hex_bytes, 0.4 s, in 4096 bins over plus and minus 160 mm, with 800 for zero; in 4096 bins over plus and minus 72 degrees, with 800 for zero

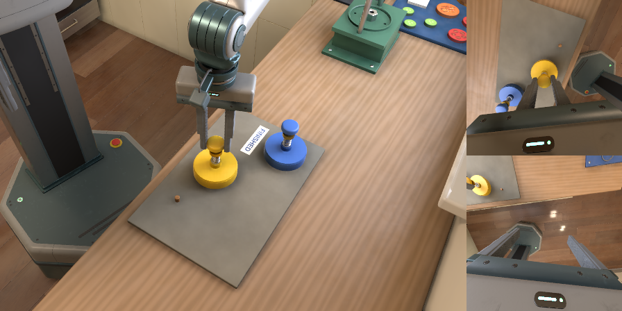R -351 452 401, 0 100 0, -73 0 -68, 128. L -9 656 553, 0 100 0, -99 0 14, 34. Camera 1624, 3 78 62, 100 -4 0

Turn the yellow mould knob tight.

8067FF8038008008000007FF7F97E97F880455CA33
